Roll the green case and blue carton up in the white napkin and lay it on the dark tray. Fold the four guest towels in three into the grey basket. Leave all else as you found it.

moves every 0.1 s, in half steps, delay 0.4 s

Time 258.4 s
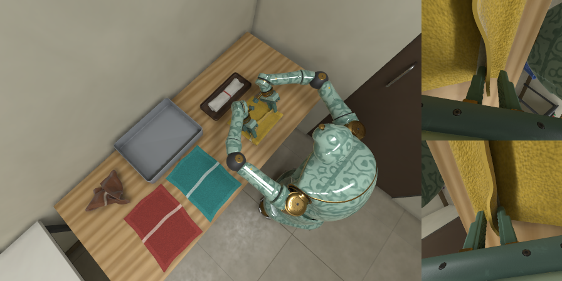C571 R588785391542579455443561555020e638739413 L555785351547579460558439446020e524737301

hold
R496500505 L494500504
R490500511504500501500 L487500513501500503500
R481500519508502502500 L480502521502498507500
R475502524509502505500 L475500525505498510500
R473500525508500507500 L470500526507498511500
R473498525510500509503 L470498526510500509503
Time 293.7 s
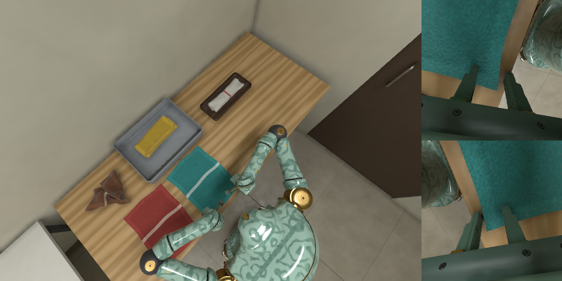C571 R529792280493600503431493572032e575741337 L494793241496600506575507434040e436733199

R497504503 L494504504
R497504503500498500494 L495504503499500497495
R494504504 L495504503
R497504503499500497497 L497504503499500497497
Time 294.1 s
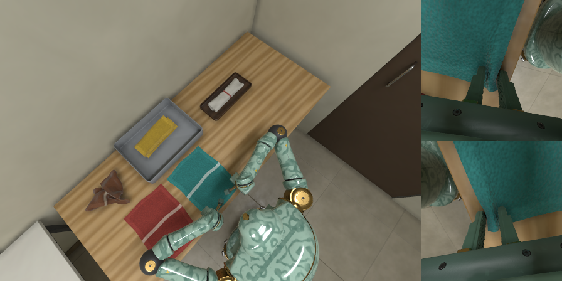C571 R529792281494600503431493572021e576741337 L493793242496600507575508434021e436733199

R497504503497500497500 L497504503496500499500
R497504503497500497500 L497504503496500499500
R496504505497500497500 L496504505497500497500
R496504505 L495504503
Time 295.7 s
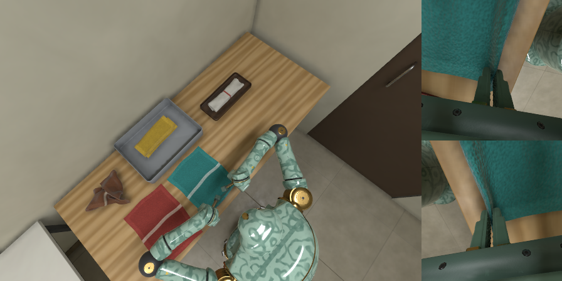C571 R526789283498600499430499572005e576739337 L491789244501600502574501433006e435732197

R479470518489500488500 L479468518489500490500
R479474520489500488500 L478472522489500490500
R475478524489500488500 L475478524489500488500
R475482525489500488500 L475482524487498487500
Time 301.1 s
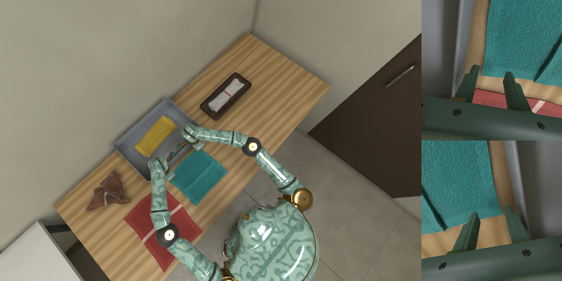C571 R472782331502600495430505572039e541732318 L437783293506600498575495434039e451729224

R501518498 L501520498
R501514498498500499500 L501516498
R503508499 L502510501
R503504499
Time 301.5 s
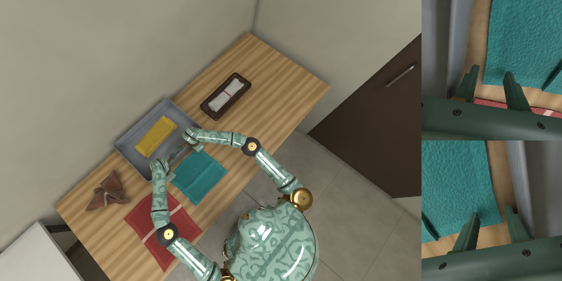C571 R472789331502600495430505572039e541736319 L436790293506600498575494434039e450733224

R501504498 L501502498498500499500
R500504500 L501502498
hold
hold
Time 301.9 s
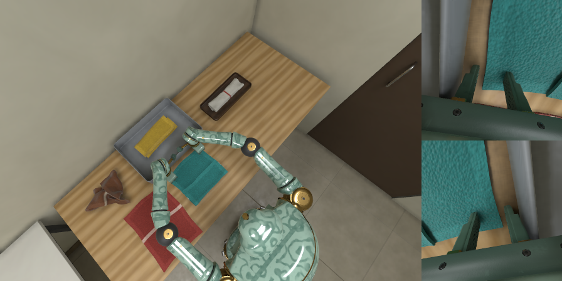C571 R472792331503600494430506572039e541737319 L436793293506600498575495434039e449735224

R503504497500500500493 L503502499500500500494
R503504497502500501488 L503502497502500501489
R503504497 L503502497
R503504497500500500494 L503504497500500500493
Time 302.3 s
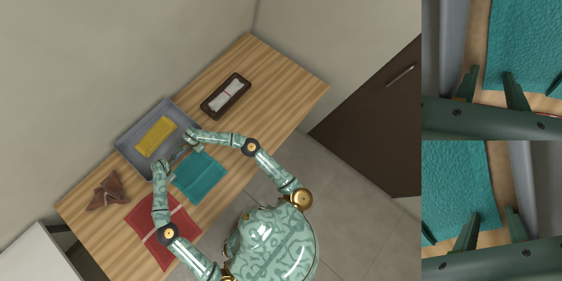C571 R472792331503600494430506572039e541738319 L436793293506600497575494434039e450735224

R506504496500500500500 L506504496
R505504497502500501495 L504504495500500500494
R506504496 L504504495502500501500
R503504497499500502494 L503504497501502503495
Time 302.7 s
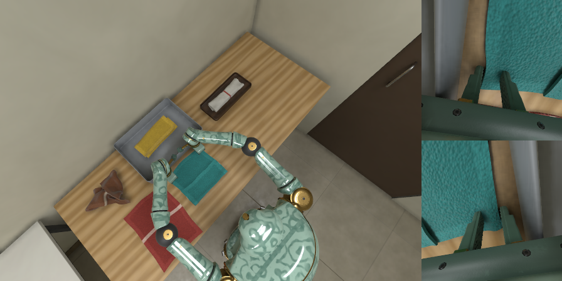C571 R472792330503600494430506572021e542737319 L437793292506600498575494434022e449735223

R505504497 L504504495
R505506497502500501497 L503506497501500503497
R505504497502500501500 L504504495
R505504497502500501500 L504504495502500501495
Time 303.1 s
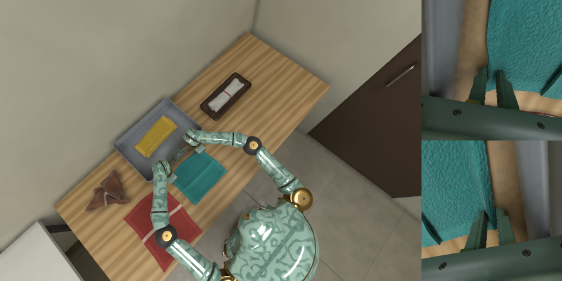C571 R473792330502600495430505572010e543737320 L438793292506600499575495434011e448735222

R505504497502500501500
R505504497502500501500 L501506496501500503500
hold
L501506496
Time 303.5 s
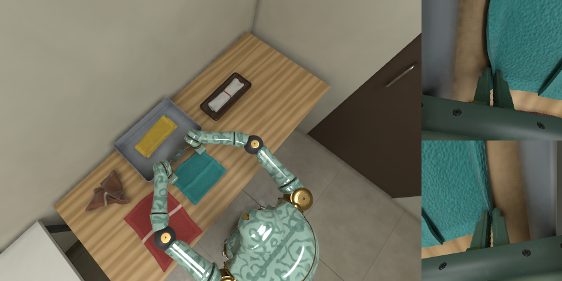C571 R474792329501600495430504572006e545737322 L439793291504600499575496433003e447734221

R502504501500500500500
hold
R503504499 L501504496
R505496497 L504494495
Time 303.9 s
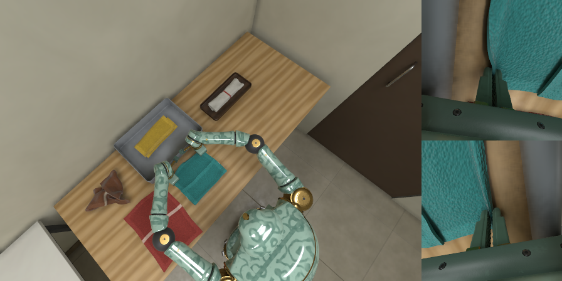C571 R474792329500600496430503572006e546737323 L439793291503600501575498433003e446734219

R508484496501500503500 L504484493501500503500
R510470495505500504500 L507470492503500503500
R512460489506500506500 L512460489504500506500
R515460486506500506500e529484514 L513456485506500508500
R517462487508500509500 L515460486508500509500
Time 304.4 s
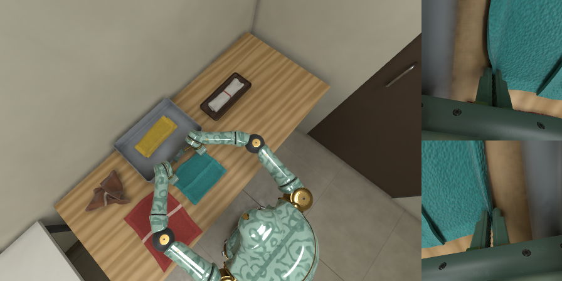C571 R474791329500600496430503572006e546736323 L439792290503600501575498433003e446734219

R520464483508500509500 L518462485510500509500
R523464482510500509500 L521466482510500509500
R525466481511500510500 L521468480509500511500
R526470477511500512500 L524472478511500512500
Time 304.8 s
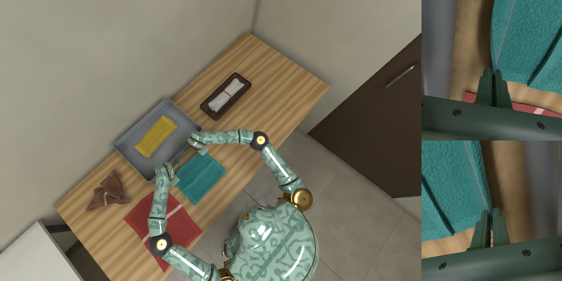C571 R477784327496600500430497572005e551733325 L441785289499600504575503433003e444729215

R529476476511500512500 L525476476511500512500
R529480476511500512500 L525480476511500512500
R531484475511500512500 L527484475513500513500
R534486473511500512500 L530488474512500514500
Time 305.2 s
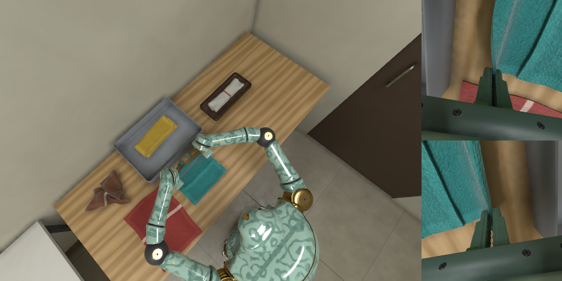C571 R481777323489599507431487571005e559729329 L445778285492599511574513434003e442724208

R534490473513502513500 L530490474512500514500
R532494473513502513500 L530494474513500513500
R532502473513500513500 L530504474513500513500
R532510473513500513500 L527512475512500514500
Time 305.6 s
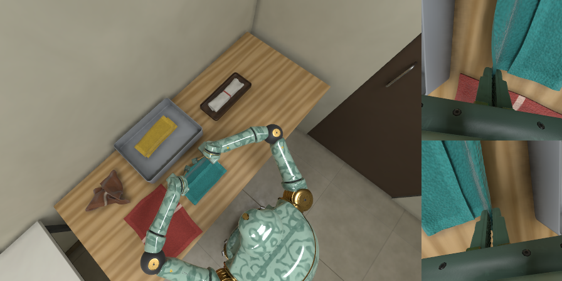C571 R487773318479597515433475569005e567727332 L451773281484597520573525436003e440721201

R531516475513500513500 L526518477512500514500
R529520476513500513500 L525520476512500514500
R526524477513500513500 L522522478513500513500
R523526480511500512500 L521526482513500513500
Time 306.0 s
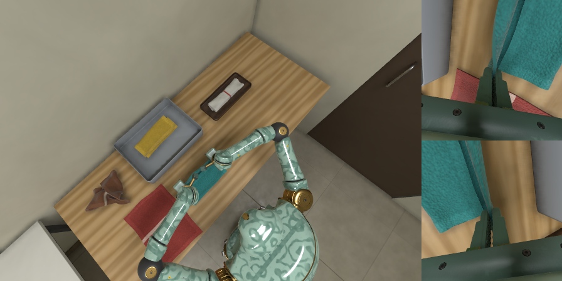C571 R493772312470592525436462567005e573726334 L457773275475592529570538439003e439720196

R523532482511500512500 L518532483513500513500
R520534483511500512500 L518532485511500512500
R514528488510500509500 L513528487507498511500
R511518493507500504500 L509520492506500508500
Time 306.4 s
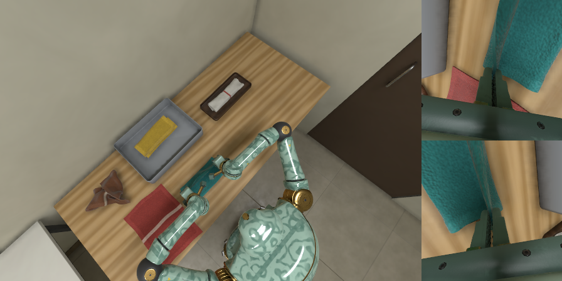C571 R499776307462586533441449563005e577727335 L462777271466586537565550443003e438720194

R506510496 L506510496503500503500
hold
hold
hold
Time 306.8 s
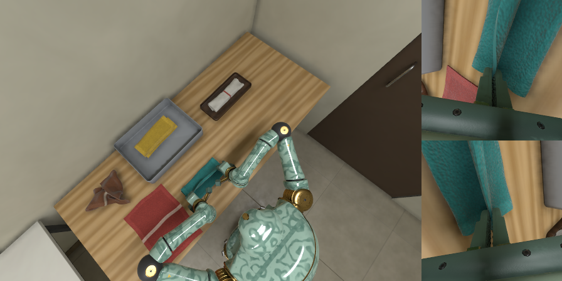C571 R503783304454580540445440558005e577730336 L466783268459580543561560448003e438722196

R502498501499500502519 L498498499499500502521
hold
hold
hold
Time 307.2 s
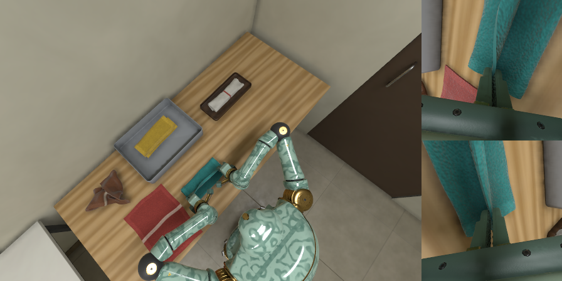C571 R503784304454579541446439557005e576730335 L466785267458579544560561449003e438722197

hold
hold
hold
hold
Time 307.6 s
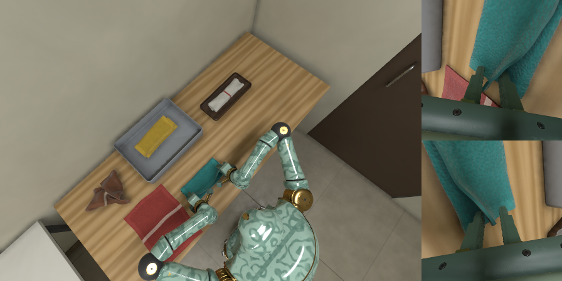C571 R504784304454579540446439558024e576731336 L466785267457579544560561448024e438722197

hold
R506498494497500495503 L506498494497500495504
R510496489492500491509 L512496489492500491510
R515494486487500487500 L518496485487500487500
R517494487484500484507 L520494485484500484506
R514496488483500482500 L517496487483500482500
R508498490483500480506 L513498487483500482507
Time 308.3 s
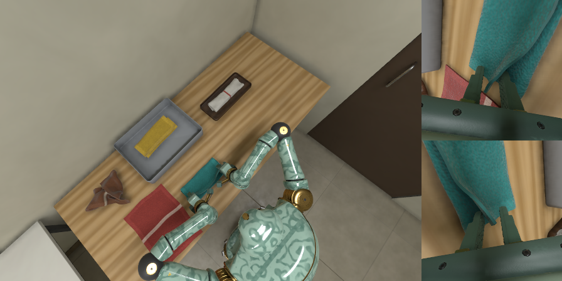C571 R504784304454580540445440558027e576730336 L467785267458580544561560448028e438722197

R506500494483500482500 L510500489483500482500
R506498496485500482507 L509500490483500482506
R505498497485500482500 L511500493483500482500
R504498495485500482503 L509500492482500484503
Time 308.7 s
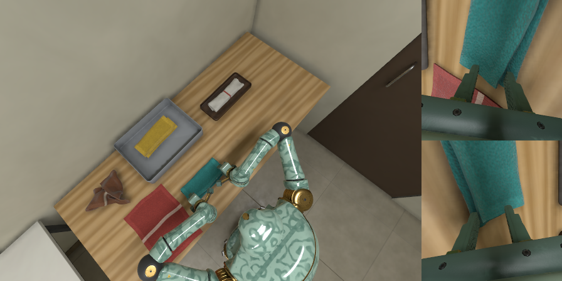C571 R507783301463588531439452564040e577730336 L470784264467588535566548442040e438722196

R504500495486500485500 L506500494487500487500
R503500497490500491500 L503498497490500491500
L503498499496500494500
hold
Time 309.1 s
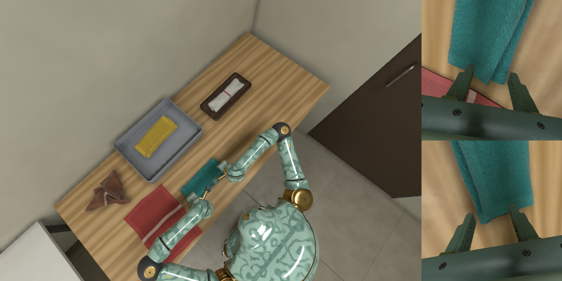C571 R508783300476595520434469568053e577731336 L472784262480595523571531437053e437724195

R500498500500500500500
L501500498
hold
hold
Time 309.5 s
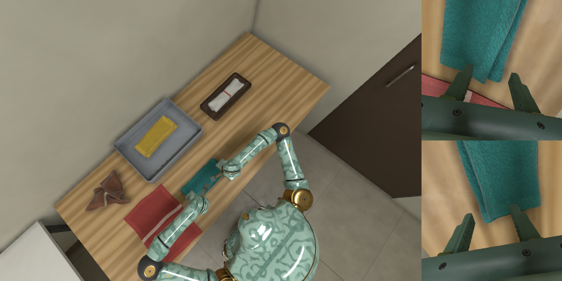C571 R508783299483598512432479570056e576731336 L473784262487598516573521435056e437724196

hold
R503504499 L501502498
R503510499 L500508500
R501514498 L500514500
R500516500 L500516500498500499500
